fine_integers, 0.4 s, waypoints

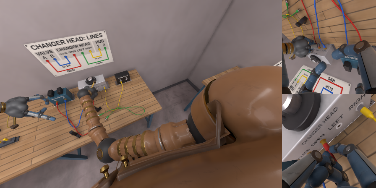R 806 165 57, 67 0 -75, -75 0 -67, 0, tips 0 28 137, 11 4 178, 0 -24 93, -12 4 178. L 678 431 212, 26 -56 -79, -33 72 -61, 26, tips 0 23 163, 146 0 157, 0 -23 163, -141 0 162. Base. Camera 100 -26 809, 52 -26 -81, -44 -90 0
80639,16452,5745,-17965,17994,-6859,0,0,2789,13687,1114,373,17775,0,-2385,9257,-1163,375,17829,67786,43127,21250,-6124,27762,-9520,2602,0,2279,16253,14617,7,15747,-4,-2282,16297,-14108,-2,16192,0,0,0

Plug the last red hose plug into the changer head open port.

80168,16398,5477,-17915,17968,-6918,0,0,3468,12292,-83,-81,17137,0,-2230,10336,79,20,17162,67801,43132,21244,-6125,27762,-9517,2640,0,2331,16191,14611,7,15758,-4,-2298,16311,-14549,-2,15768,13,2,-1
